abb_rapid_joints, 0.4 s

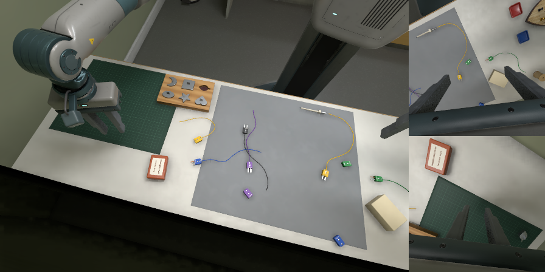R joints 88 43 -82 53 -95 94 -24, 747 -475 856, 0 0 -100, 57 -82 0, 36. L joints 85 42 -59 124 -78 115 -97, 480 207 970, 0 0 -100, 0 100 0, 128. Torso joints 585. Base. Camera 854 -138 1359, -38 -18 -91, -48 88 3
T_ROB_R: MoveAbsJ [88.0,42.6,-82.0,53.5,-95.3,94.3,-24.4], vmax, fine, tool0;
T_ROB_R: g_MoveTo 36.1;
T_ROB_L: MoveAbsJ [84.5,41.6,-59.4,123.5,-78.0,114.5,-96.6], vmax, fine, tool0;
T_ROB_L: g_MoveTo 128.0;
Set_torso [585.4];
Set_base [0.0,0.0,0.0];

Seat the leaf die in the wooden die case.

T_ROB_R: MoveAbsJ [88.1,42.5,-82.0,53.4,-95.2,94.4,-24.4], vmax, fine, tool0;
T_ROB_L: MoveAbsJ [84.5,41.7,-59.4,123.6,-78.0,114.5,-96.7], vmax, fine, tool0;
Set_base [15.3,-105.3,0.1];
